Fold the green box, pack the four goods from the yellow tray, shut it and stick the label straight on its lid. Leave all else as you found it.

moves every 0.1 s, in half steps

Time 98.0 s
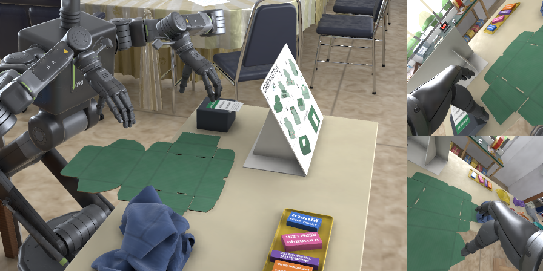C527 R439666601500600500585500447096t515488623i521606624m504606625r487607622l472604602e371647558 L495673659500600500415500553096t515512623i521394624m504394625r487393622l472396602e505641743

R498498502 L498498502
R498492502 L498492502
R496480502e502494504 L498480502e498506496
R496464502498500498500e503484508 L498464502498500498500e493502495
R496452504e501474510 L496452502e489490495
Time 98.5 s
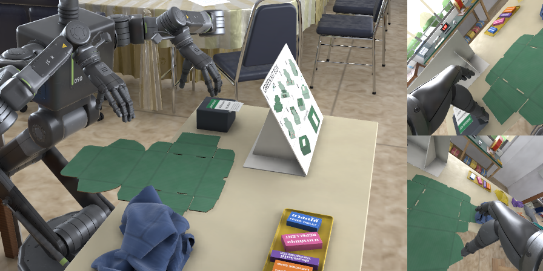C527 R439662601500600500585500447096t515488623i521606624m504606625r487607622l472604602e371645559 L495669659500600500415500553096t515512623i521394624m504394625r487393622l472396602e505641742

R498446504e503468510 L496444504e489482493
R500446502e501466510 L498446502e489478493
R500454500e497466508 L500454500e487476495
R500454500e495464509 L500456500e488472497
R498456502e495464509 L498458502e488472499
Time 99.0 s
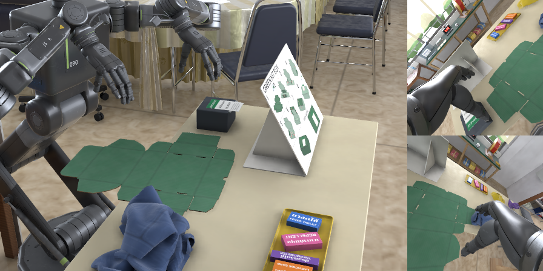C527 R439647602501600499585499447096t515488623i521606624m504606625r487607622l472604602e371636562 L494655659501600499415501553096t515512623i521394624m504394625r487393622l472396602e502635741

R498456502e495464509 L498456502e490472497
R500458502e497466506 L500460502e490474497
R500460502e499468506 L500460502e492474497
R500464502e499474506 L500464502e491478495
R500464500500500500500e499474506 L500464500e491480493
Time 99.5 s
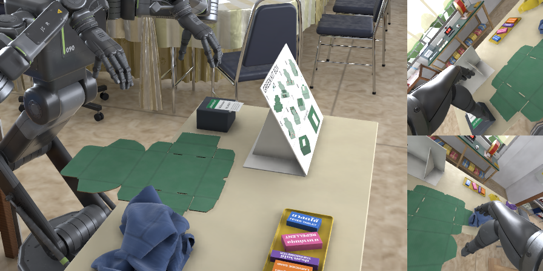C527 R439637602501600499585499447096t515488623i521606624m504606625r487607622l472604602e371627564 L495645659500600499415501553096t515512623i521394624m504394625r487393622l472396602e499628741

R500464500e499476506 L500464500500500500500e491484493
R498472502e499480506 L498474502e489490493
Re499490506 Le491502493
R500496502
hold
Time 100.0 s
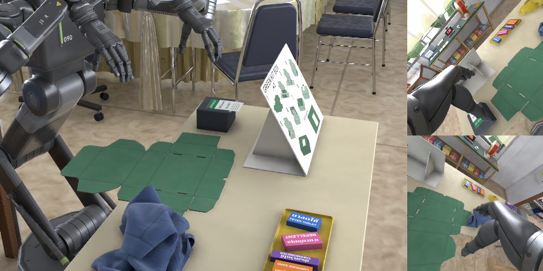C527 R439633601500600500585500447096t515488623i521606624m504606625r487607622l472604602e370624565 L495641659500600500415500553096t515512623i521394624m504394625r487393622l472396602e497627739

L500496502500500500500
R498496502500500500500
hold
B502496504
R498496502 B505487513
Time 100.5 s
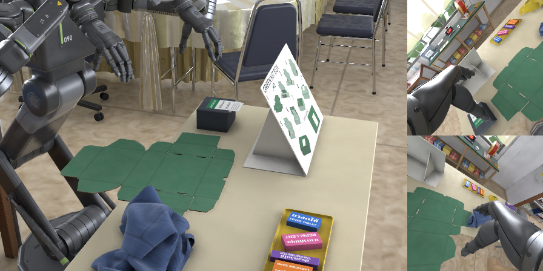C527 R440633601500600499585500448096t515488623i521606624m504606625r487607622l472604602e371624564 L495641659500600499415500552096t515512623i521394624m504394625r487393622l472396602e497626739

B510476525
R495500490502500500500 B516466536
L497498488 B521456545
R501502492 B524449552
B526445557
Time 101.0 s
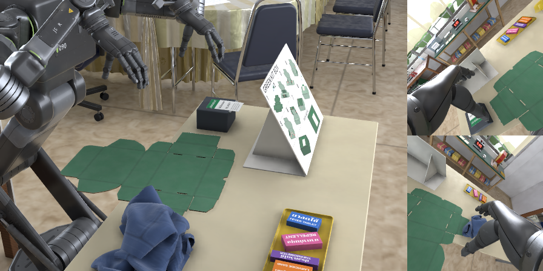C527 R452633586500600500593500462096t515488623i521606624m504606625r487607622l472604602e387624542 L497640652500600500407500538096t515512623i521394624m504394625r487393622l472396602e487626733

B528443560
B528443560
B527445558
B524450553
B520456546
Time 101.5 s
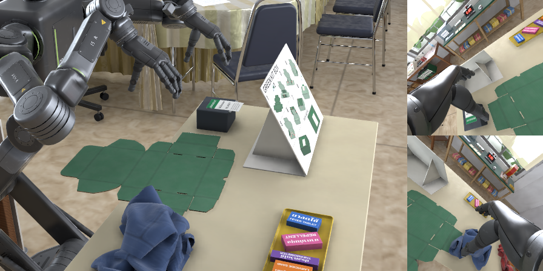C527 R472634570500600501598500483096t515488623i521606624m504606625r487607622l472604602e419624514 L502641644500600500401500517096t515512623i521394624m504394625r487393622l472396602e475626722

B516464538
B511475527
B506487514
hold
hold
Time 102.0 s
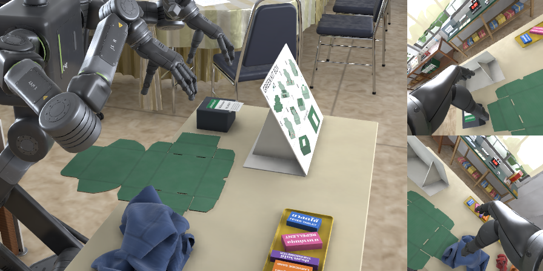C527 R479633568500600500599500490096t515488623i521606624m504606625r487607622l472604602e434623505 L504641644500600500401500510096t515512623i521394624m504394625r487393622l472396602e470626718

hold
hold
hold
hold
hold
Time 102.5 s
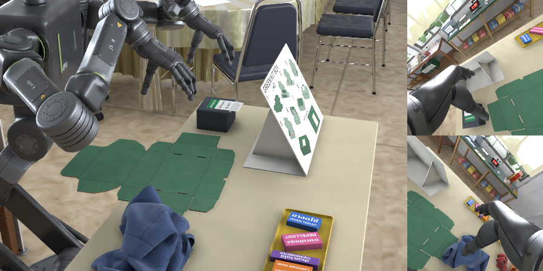C527 R479633567500600500599500489096t515488623i521606624m504606625r487607622l472604602e433624505 L504641643500600500401500510096t515512623i521394624m504394625r487393622l472396602e470626717

hold
hold
Li499500500m500505500r500501500
Li497500500m500529496r500518501l500505503
Li496500500m501553477r501548490l503533506
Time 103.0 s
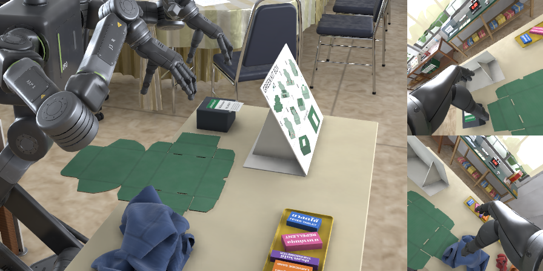C527 R479633568500600500599500489096t515488623i521606624m504606625r487607622l472604602e433624505 L504641643500600500401500510092t515512623i519394624m504414623r488406623l472400604e470626717

Li496500500m502552460r502562461l507560489
Li497500500m502530456r502543450l507556460
Lr501516459l502528455
Lm500501489
Lm500500497l501500492
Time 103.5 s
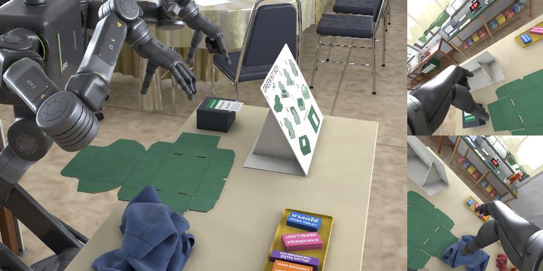C527 R479633568500600500599500489096t515488623i521606624m504606625r487607622l472604602e433624505 L504641643500600500401500510071t515512623i515396624m506456575r489460568l478461563e470626717

Lr501500498l501500498
Ri499500500m500495500r500499500 Lr501500498l501500498
Ri497500500m500471496r500482501l500495503 Ll500499497
Ri495500500m501447477r501452490l503467506 Ll500500498
Rm502448460r502438461l507440489 Ll500500499
Ri497500500m502470456r502458450l507444460
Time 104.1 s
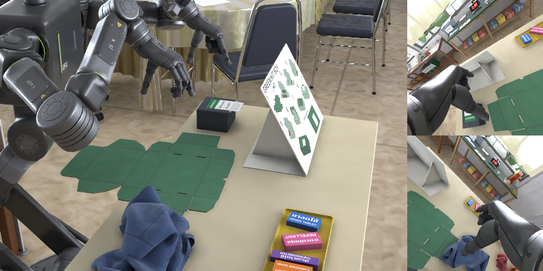C527 R479633568500600500599500489076t515488623i517604624m505553602r488556608l476567607e433624505 L504641643500600500401500510071t515512623i515396624m506456575r490460566l479461560e470626717

Rr501484463l502472455
Rm500499489r501498482
Rm500500497l500502491
R500498500500498500500t500502501i500497501r500500495l501500496 L498498500500502500500t500498501i500502501
R512496497500486500500i500494502l501500497e485494489 L508496503500514498500t500496501i500504501e494484519
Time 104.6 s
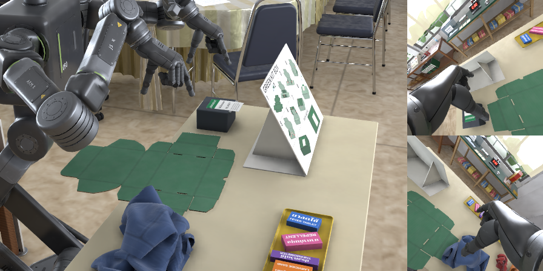C527 R479633568500600500599500490071t515488623i515605624m506544575r490540568l478539562e433624505 L504641643500600500401500511070t515512623i515396624m506456575r490460566l479461560e470626717

R523494494502472498500t500510502i500487503m500499498r500500497e472488479 L519494506498528498500t500487503i500513503m500500498r500499498l500499498e484480536
R529498493502464496500t500504501i500495501m500499500r500500499e468494477 L523494510498536498500t500496501i500503500m500501500r499500500l501500500e480492538
R531504493502462496500t500505500i500498499 L523498508496540498500t500494501i500505501m500501500e481506530
R530512495502462498500t500502500i500500499m500500501 L521506506496540498500t500484502i500516501m500500498r500500499l500500499
R526520495502464496500t500504499i500496499 L521512506498540498500t500500499i500502499m500499500r500500501l499500500
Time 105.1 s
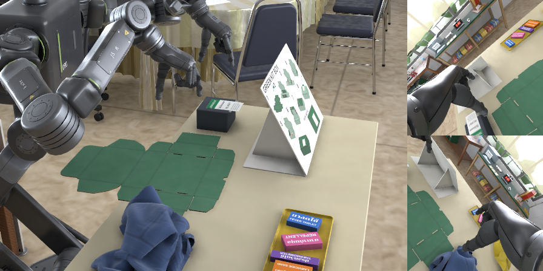C527 R487634566501600501598498520058t515497625i515595626m506543574r490540566l479539560e426624501 L510641645501600498409502541051t515499626i515409627m506457573r490460565l479461559e466625725

R522530496502464496500t500507499i500496500 L517520504498538498500t500499498m500500501l500500501
R522538496504462496500t500509496i500494496 L515522505496538498500t500502497i500495498l501500501
R518546498504462498500t500510490i500495494 L513528505496538498500t500495494i500503496l501500500
R516552498502462498500i500493490 L513534505498538496500t500496496i500506494
R514560499502464498500t500506490 L510540503498538496500t500496493i500505492
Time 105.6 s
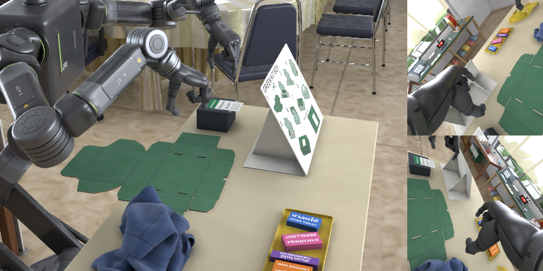C527 R493645565503600504585496552040t516510616i515585619m506543575r490540566l479539560e421630499 L514648645501600496429504570044t515494621i515413622m506457574r490460566l479461560e463631729

R512568499502464496500t500506491i500496492 L508546503498540498500t500495491i500504492
R510578499502462496500t500505493i500496493 L506552503498540498500t500494491i500504493
R508586499502462496500t500503497i500496495 L504556502498538498500t500494491i500504492
R504594502502462498500t500506499i500494500m500500498r500501499l500500499 L502562502498538498500t500495494i500505494
R502598502502464498500t500500499i500499498m500501500r500500501l500499500 L502566502498538498500t500493498i500507499m500500498r500500498l500500499
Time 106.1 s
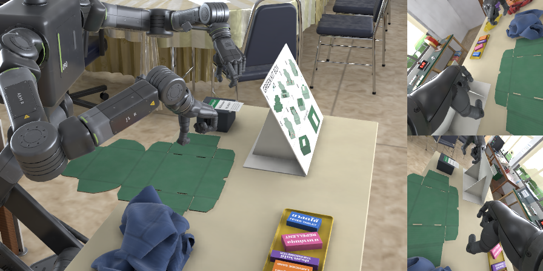C527 R496667565503600507563493577029t516517608i516578610m506543574r490540565l479539559e418639500 L516662645501600493458506590031t516485608i516421609m506457574r490460566l479461560e460638728

R500604504502464498500t500502499i500498498m500500499r500501500l501500500 L500574502498540498500t500499499i500501499m500499500r500499500l500500499
R498606502502466496500t500498500i500502498m500500501r500500501l500500501 L498580502496540498500t500496499i500504498m500500499r500500499
R498606502502468496500 L496584502498538498500t500492498i501508497m500500497r500500497l500500498
R496606502500468496500 L496590502498538496500t500502499i500498499m500500501r500500501l500500501
R494604505500470498500e513538527 L496596500498538496500e503532472
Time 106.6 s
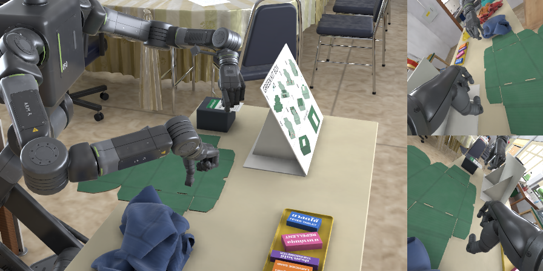C527 R496696565503600509536490593029t516517607i516578608m506543574r490540566l478539560e418651506 L516684646499600491492509599020t516478607i517428607m506456572r490460564l478461558e459648724

R494602505500474498500e513536529 L494602501498540498500r500500502
R496566502500482498500 L492606501498538498500t500502500
R496522500 L492602501498536498500
R498500500 L492570501500524498500
L496524500500510498500
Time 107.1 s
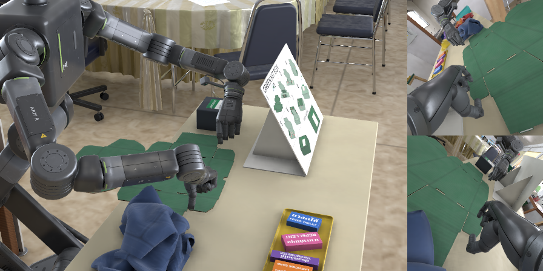C527 R495710566502599510523490597029t516517607i516578608m506543574r490540566l478539560e420656510 L515710645497599490523511597029t516484607i516422607m506456575r490460566l478461560e461656713

hold
hold
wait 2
R498496500
L498496502
hold
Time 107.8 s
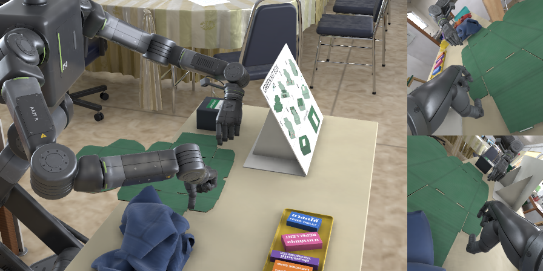C527 R495710566502599510523490597029t516517607i516578608m506543574r490540566l478539560e420656510 L515710646497599490524511597029t516484607i516422607m506456575r490460566l478461560e461656713

hold
hold
R496512500 L496512500
R494526501 L496526498
R494534501502500500500 L494534499
